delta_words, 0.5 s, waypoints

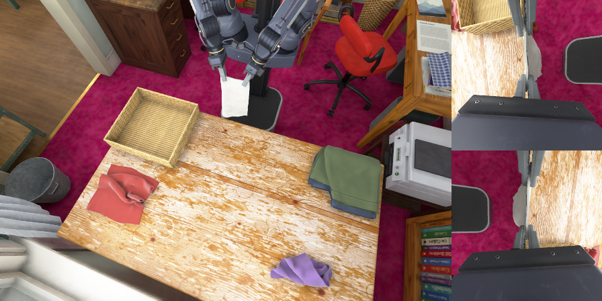R -38 802 735, 21 92 -33, -18 -30 -94, 6. L 58 802 701, -38 91 -14, 43 31 85, 5. Base. Camera 1837, -4 91 41, 100 4 0

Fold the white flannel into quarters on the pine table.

R down 36 away 2 tipaway 2 tipright 1 open 1 L right 1 down 37 away 1 tipaway 2 tipright 1 close 5 B500500500
